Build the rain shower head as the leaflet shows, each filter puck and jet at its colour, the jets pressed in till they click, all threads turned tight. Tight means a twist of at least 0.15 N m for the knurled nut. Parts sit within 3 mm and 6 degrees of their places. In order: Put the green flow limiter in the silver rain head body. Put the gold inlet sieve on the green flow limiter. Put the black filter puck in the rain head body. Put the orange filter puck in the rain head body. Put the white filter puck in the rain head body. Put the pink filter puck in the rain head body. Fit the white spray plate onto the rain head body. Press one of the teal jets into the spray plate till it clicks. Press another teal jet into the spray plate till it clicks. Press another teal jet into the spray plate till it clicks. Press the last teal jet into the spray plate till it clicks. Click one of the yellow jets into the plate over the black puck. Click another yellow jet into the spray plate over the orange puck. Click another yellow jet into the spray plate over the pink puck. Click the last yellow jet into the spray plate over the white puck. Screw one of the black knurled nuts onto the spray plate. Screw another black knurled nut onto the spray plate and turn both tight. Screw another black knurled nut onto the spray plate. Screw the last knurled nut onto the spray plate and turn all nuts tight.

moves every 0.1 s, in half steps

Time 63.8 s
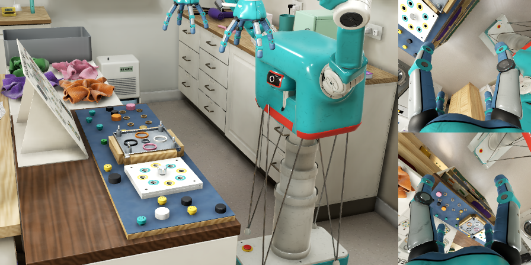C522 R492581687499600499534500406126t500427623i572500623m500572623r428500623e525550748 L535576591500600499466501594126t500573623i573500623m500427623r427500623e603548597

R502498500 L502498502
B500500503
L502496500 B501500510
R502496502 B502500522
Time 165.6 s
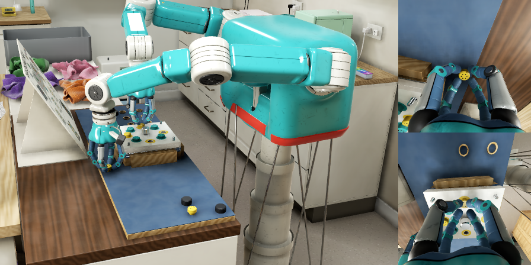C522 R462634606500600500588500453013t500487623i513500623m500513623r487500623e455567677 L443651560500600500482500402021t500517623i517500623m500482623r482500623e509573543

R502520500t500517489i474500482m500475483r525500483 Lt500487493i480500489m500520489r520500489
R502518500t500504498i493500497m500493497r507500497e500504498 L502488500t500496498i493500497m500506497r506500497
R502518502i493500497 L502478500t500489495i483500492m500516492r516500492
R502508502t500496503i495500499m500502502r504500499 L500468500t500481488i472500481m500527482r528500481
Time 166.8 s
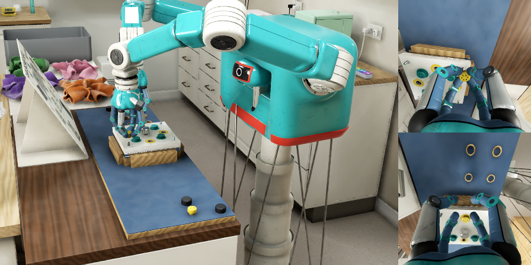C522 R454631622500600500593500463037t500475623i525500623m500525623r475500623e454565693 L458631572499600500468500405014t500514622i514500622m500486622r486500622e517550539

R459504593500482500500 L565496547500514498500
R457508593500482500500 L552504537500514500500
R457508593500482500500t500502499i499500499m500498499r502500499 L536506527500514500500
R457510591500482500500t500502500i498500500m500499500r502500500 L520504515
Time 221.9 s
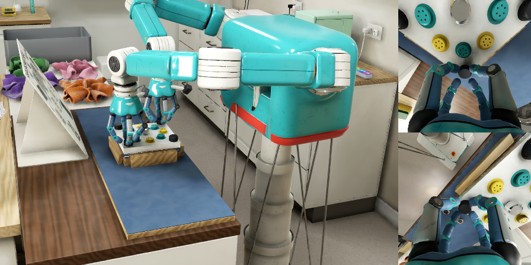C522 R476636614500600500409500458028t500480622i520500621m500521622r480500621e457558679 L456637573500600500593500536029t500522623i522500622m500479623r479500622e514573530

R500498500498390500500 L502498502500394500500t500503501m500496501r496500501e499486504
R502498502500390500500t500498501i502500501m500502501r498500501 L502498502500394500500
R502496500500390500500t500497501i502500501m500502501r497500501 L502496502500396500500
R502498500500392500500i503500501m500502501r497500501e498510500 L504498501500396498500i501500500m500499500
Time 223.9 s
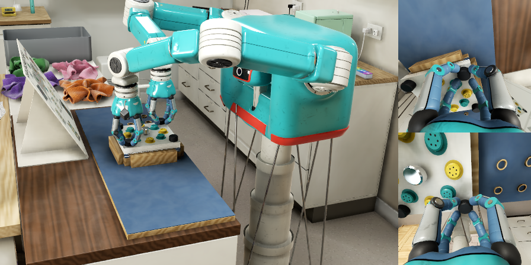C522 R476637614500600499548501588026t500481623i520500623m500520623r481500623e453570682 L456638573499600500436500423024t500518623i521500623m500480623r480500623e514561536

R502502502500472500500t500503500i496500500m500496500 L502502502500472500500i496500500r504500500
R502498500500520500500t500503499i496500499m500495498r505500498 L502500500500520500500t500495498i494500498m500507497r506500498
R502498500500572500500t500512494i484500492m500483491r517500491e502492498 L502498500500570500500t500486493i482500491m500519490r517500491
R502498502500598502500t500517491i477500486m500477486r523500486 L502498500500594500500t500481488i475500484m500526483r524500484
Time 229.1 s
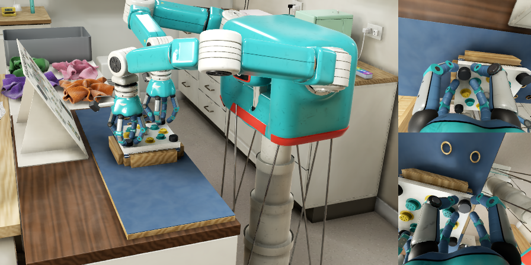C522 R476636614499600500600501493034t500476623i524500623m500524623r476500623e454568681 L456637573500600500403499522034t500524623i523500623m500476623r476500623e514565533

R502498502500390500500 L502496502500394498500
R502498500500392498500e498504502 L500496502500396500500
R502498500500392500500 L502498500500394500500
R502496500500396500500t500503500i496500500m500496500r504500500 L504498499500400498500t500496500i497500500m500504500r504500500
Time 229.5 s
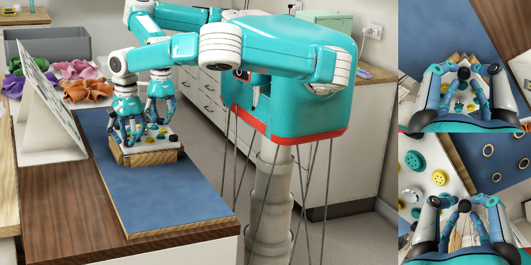C522 R476636614499600500575500566034t500476623i524500623m500524623r476500623e454569681 L456637573500600500415500448034t500524623i523500623m500476623r476500623e514562534

R502500502500420500500t500504500m500495500r505500500 L502500502500424498500t500495500i496500500r505500500
R500502502500446500500t500504500i495500500m500495500 L500502502500446500500m500504500e498488512
R502504502500460500500t500504500i495500500m500495500r505500500 L502504502500460500500t500496500i496500500m500505500r505500500
R502502500500472500500t500502499i496500498m500495498r504500498 L502502502500472500500t500499500i499500500m500501500r501500500
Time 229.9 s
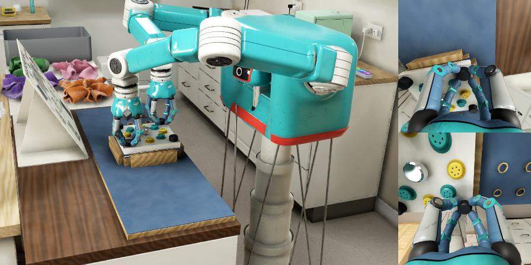C522 R476637614499600500543500590023t500481623i518500623m500518623r482500623e453571682 L456638573500600500441500419023t500518623i520500623m500481623r482500623e514560536

R502500500500520500500t500513494i481500490m500480489r520500490 L502500500500520500500t500491496i488500494m500513494r513500494
R502498500500574500500t500519489i473500483m500473482r527500483e502490498 L502498500500570500500t500484491i477500487m500522487r522500487
R502498500500600500500t500519489i473500482m500473482r526500483 L502498500500596502500t500484490i477500486m500523486r522500486
R502496500500604502500 L500494500500600502500t500485492i478500488
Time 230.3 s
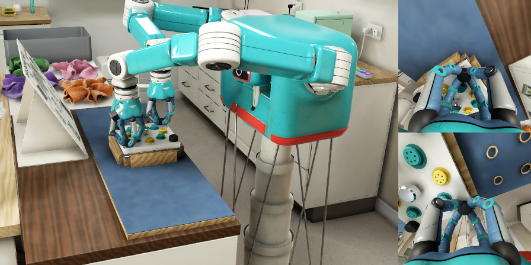C522 R476638614500600500582500557018t500484621i516500621m500515622r485500621e453571681 L456639573500600500410500457018t500515621i516500621m500484622r485500621e514562535

R502496502500604502500t500517490i474500483m500474483r525500484 L500492500500600502500t500486492i478500487m500522486r522500486
R502496502500604502500i474500484 L500492500500600502500t500484491i477500486m500524485r524500485
R502496502500604500500m500475484e502490500 L500492498500600502500t500482489i473500483m500527482r527500482
R502496502500604500500 L500492498500600502500t500480487i471500480m500530478r530500478
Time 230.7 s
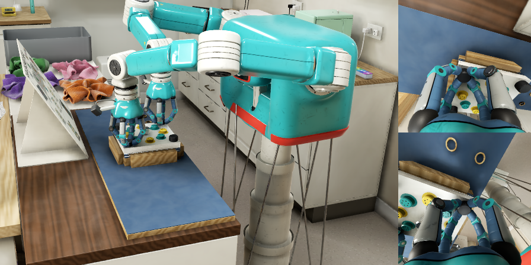C522 R476638614500600500600500494018t500484621i516500622m500515622r485500621e454569681 L456639573500600500402500520017t500515621i516500621m500484622r485500621e514566533

R502496502500602500500 L500492498500600502500t500478485i468500477m500533475r532500475
R502496502500604502500t500519489i472500481m500472481r528500481 L500492498500600502500i469500477m500532475
R502496502500604502500t500521487i469500478m500470478r530500478e502486500 L500490498500600502500i470500478m500531477
R502496502500604500500t500519489i473500482m500473482r527500482 L500490498500600502500t500479486r531500476
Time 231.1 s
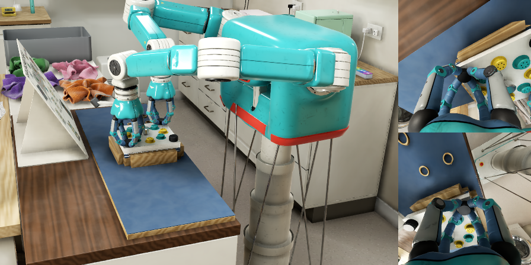C522 R476638614499600500560500420017t500484621i515500622m500515621r485500621e454568681 L456640573500600500449500586017t500515621i516500621m500484621r485500621e514569532

R502496502500602500500t500520487i470500479m500470479r530500479 L500490498500598502500
R502496502500602500500t500522485i468500475m500468475r532500475 L498490498500598502500
R502496502502602500500i468500476r532500476e503488495 L498490498500598502500
R502496502500604500500t500520487i471500479m500471479r529500479 L498490498500600502500
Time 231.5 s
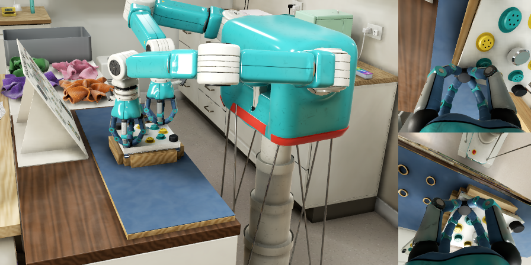C522 R476638614500600500488500401017t500484621i515500621m500515621r485500621e454566681 L456640573501600500520500598017t500515621i516500621m500485621r485500621e514571531

R504496501500604502500t500521486i469500477m500469477r531500477 L498490498501600504500e500500498
R504496501500602500500t500522485i468500475m500468475r532500475 L498490498501598504500
R504496501500602500500m500467475 L498490498500598502500
R502496502500604500500e504488497 L497490496500600502500
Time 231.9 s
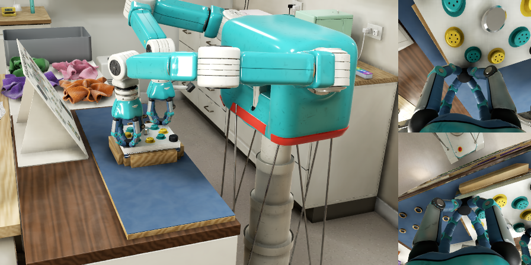C522 R476638614500600499423499437017t500484621i515500621m500515621r485500621e455564680 L456640573500600500581500558017t500515621i516500621m500485621r485500621e514573531

R502496502500602500500 L497490496500600502500
R502496502500602500500 L498490498500598502500
R502496500502602500500t500518489i473500482m500473482r526500482e505484493 L498490498500598502500
R504496499502598500500t500517490i474500483m500474483r525500483 L498490498500594502500
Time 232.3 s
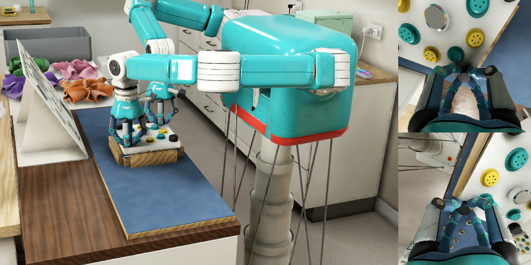C522 R476638614500600500400500507017t500484621i515500621m500515622r485500621e456561679 L456640573500600500599500489017t500515621i516500621m500485621r486500621e514575530

R504496499500560502500t500516491i476500485m500476485r524500485 L498490498500558502500
R502496500500522500500t500517490i474500483m500474483r526500483 L498490498500522502500
R502496500500504500500t500519488i471500480m500471480r529500480
Rt500521486i469500477m500469476r531500476
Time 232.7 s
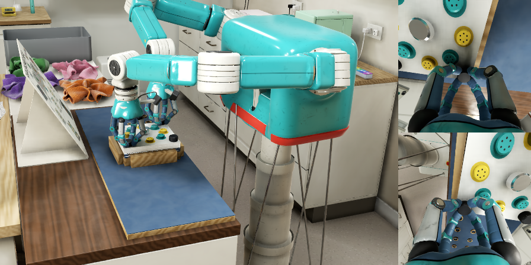C522 R476638614500600500403500525017t500484621i515500621m500515622r485500621e456560679 L456640573500600500596500471017t500515621i516500621m500485621r486500621e514575530

Rt500516491i475500484m500475484r525500484
Rt500515492i477500486m500477486r523500486
hold
R502492500500508500500t500508496i487500494m500487494r513500494 L500486498500506502500t500489494i483500491m500517491r517500491
R502488500500522500500t500500499i499500500m500499500r501500500 L500482498500520502500t500499500i499500500m500501500r501500500
R502486500500502500500t500499500i501500500m500501500r499500500 L500480498498500502500t500501500i501500500m500499500r499500500
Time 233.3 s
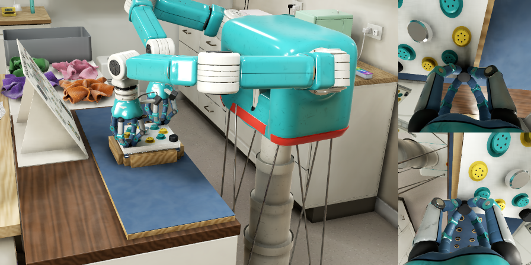C522 R476637614500600500405500532020t500483622i517500622m500516623r484500623e456560679 L456639573500600500593500464019t500516622i518500622m500484622r485500622e514575530

R504488499500448500500t500498499i502500499m500502499r498500499 L500482500498448502500t500502499i501500499m500498499r498500499
R504490501498406500500t500497500i503500499m500503499r498500499 L500488500500410500500t500502499i501500499m500498499r497500499
R502496502500392500500t500498500m500501499e497508505 L502496500502396498500m500497500r496500500
R500498502500390500500 L502498502500394498500t500504501i503500501m500496501r495500501
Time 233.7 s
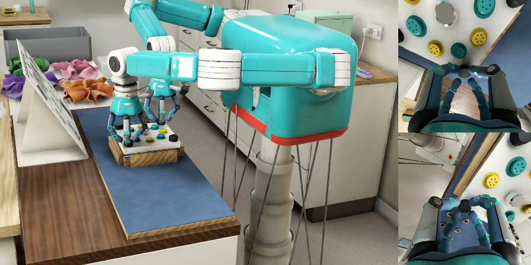C522 R476636614499600500403499477026t500480622i520500622m500519622r481500622e456561680 L456637573500600500598500518024t500519621i520500622m500481622r482500621e514573530

R502498500500390500500m500501500r498500500 L502498502500394500500t500504501i503500501m500496501r495500501e501484504
R502498502500390500500t500498501i502500501m500503501r497500501 L502498502500394500500i503500501m500496501r496500501
R502498502500392500500t500497501i503500501m500504501r496500501 L502496502500396500500t500502501i503500501r497500501
R502498500500392500500i503500501 L502498502500396500500
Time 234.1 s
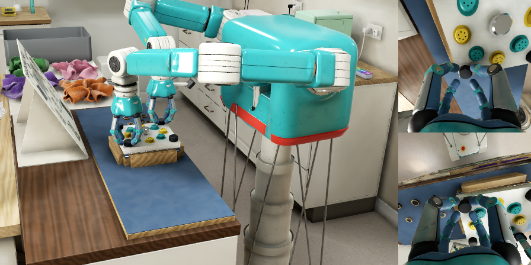C522 R476636614499600499450499414030t500478622i521500622m500521623r478500623e455564681 L456637573500600500557500582032t500523623i523500623m500477623r477500622e514571531

R502498500500392500500e498508500 L502496500500394500500
R502498502500392500500 L502496502500394498500t500501500
R502496500500390500500t500499500m500501500 L502496502500394498500
R500498500500390500500i501500500r499500500 L502498502500396500500
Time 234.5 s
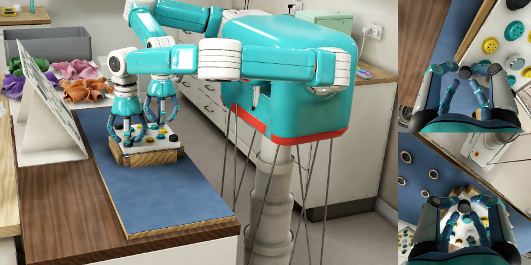C522 R476636614499600499527499404033t500477623i523500623m500523623r477500623e454566681 L456637573500600500483500599034t500524623i524500623m500476623r477500623e514569532

R502498502500390500500e500506498 L502498502500394500500
R502496502500392500500 L502496502500396500500
R502496502500390500500 L502496502500396500500
R502498500500390500500 L502498502500394498500
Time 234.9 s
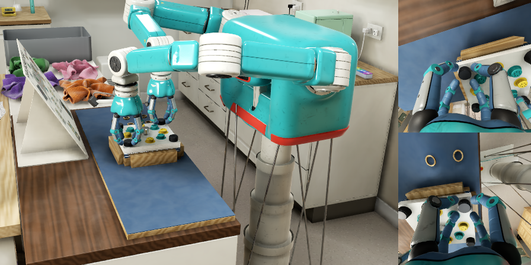C522 R476636614500600499589500454034t500476623i524500623m500524623r476500623e454568682 L456637573499600500419500558034t500524623i524500623m500476623r477500623e514566532

R502498500500392500500 L500498500500394498500e499484510
R502498500500390500500 L500496500500394500500
R502496502500392500500e500500500 L502496502500396500500
R502496502500392500500 L502498502500396498500
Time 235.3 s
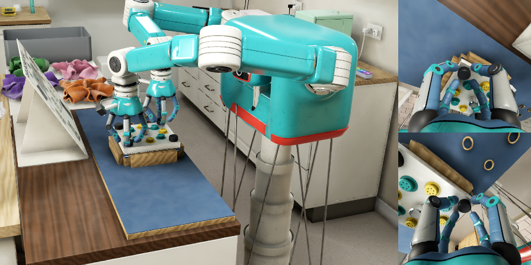C522 R476636614500600500597500523034t500476623i524500623m500524623r476500623e453570682 L456637573500600500400500493034t500524623i524500623m500476623r477500623e514563534

R500496500500392500500 L502498502500396498500
R500500500500406500500t500504500i496500500m500495500r504500500 L502498502498410500500t500495500i495500500m500504500r504500500
R502504502500434500500 L502502502500436500500
R504504501500456500500t500504500i496500500r505500500 L502504500500456500500t500495500i494500500m500504500r504500500
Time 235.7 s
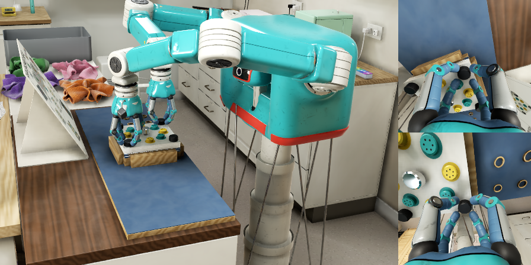C522 R476637614499600500555500584029t500479623i522500623m500521623r478500623e453572682 L456638573500600500431500428028t500521623i521500623m500479623r479500623e514561536

R502504500500462500500t500504500i496500500m500496500r505500500 L502504500500462500500t500496500i496500500m500504500r504500500
R500502500500494500500t500502499i495500498m500495498r505500498 L502500502500494500500t500496498i493500497m500505498r505500498
R500500502500550500500t500513494i480500490m500480490r519500490e500494502 L502498502500548500500t500487493i480500489m500519490r519500490
R502498502500590500500t500522486i468500478m500468477r531500478 L500498500500586500500t500485491i476500485m500522487r522500487
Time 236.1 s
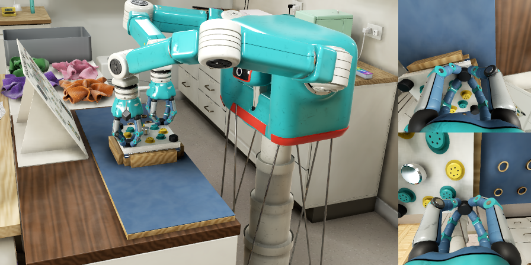C522 R476638614500600500555500583020t500483622i517500622m500516622r484500622e453573681 L456639573500600500431500428020t500517622i517500623m500483622r483500622e514561536

R502496500500602500500t500524484i467500475m500466474r533500475 L500496500500598502500t500485492i476500485m500523487r522500487
R502496500500604502500t500522485i469500477m500468476r531500477 L500494500500600502500t500484491i474500483m500525485r524500485
R502494502500604502500t500521486m500469477r530500478e502488500 L500494500500600502500t500480487i469500478m500529479r528500480e499506496
R502494502500604502500 L500494500500600502500t500481488i471500479m500528481r527500481
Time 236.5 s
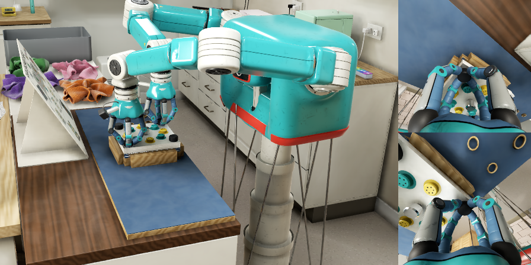C522 R476638614500600500597500523017t500484621i516500621m500515621r485500621e453571681 L456639573500600500400500492018t500515621i516500622m500484621r484500621e514565534

R502494502500604500500 L500492500500600502500i471500479m500529480r528500480
R502494502500602500500t500523485i468500476m500467475r532500476 L500492498500600502500t500479486i468500476m500531477r531500477
R502494502500602500500e502488500 L500492498500598502500t500477483i466500472m500534473r533500473
R502494502500604502500 L500492498500600502500
